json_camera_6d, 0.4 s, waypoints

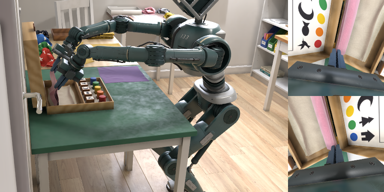R -445 -129 1826, -54 84 1, -75 -48 -47, 3. L -382 -44 1644, -64 70 31, 74 47 47, 3. Base. Camera 1525, 6 -91 -41
{"right": {"position": [-0.445, -0.129, 1.826], "rotation": [0.388, 0.259, -0.884, -0.745, -0.477, -0.467], "gripper": 0.003}, "left": {"position": [-0.382, -0.044, 1.644], "rotation": [-0.180, -0.537, 0.824, 0.744, 0.474, 0.471], "gripper": 0.003}, "base": [0.000, 0.000, 0.000]}

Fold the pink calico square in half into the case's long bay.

{"right": {"position": [-0.417, -0.104, 1.848], "rotation": [0.389, 0.258, -0.884, -0.745, -0.477, -0.467], "gripper": 0.001}, "left": {"position": [-0.354, -0.028, 1.662], "rotation": [-0.181, -0.538, 0.824, 0.744, 0.473, 0.472], "gripper": 0.000}, "base": [0.000, 0.000, 0.000]}
